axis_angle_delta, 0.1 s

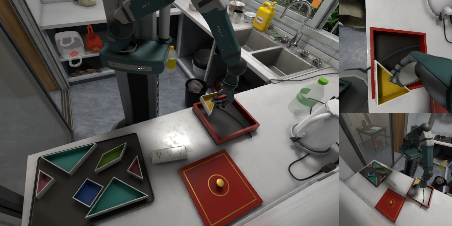R 144 483 864, -13 -59 -80, 17 78 -60, 3, tips 15 38 124, 21 55 125, 4 55 124. Base. Camera 809 308 1494, -65 -6 -76, -15 99 5

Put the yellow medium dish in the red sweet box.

position: 0.1 0.0 -0.2; gripper: 0.0; thumb: 0.0 0.3 -0.1; index: 0.0 -0.3 -0.1; middle: 0.0 -0.1 0.0
base: 0.0 0.0 0.0
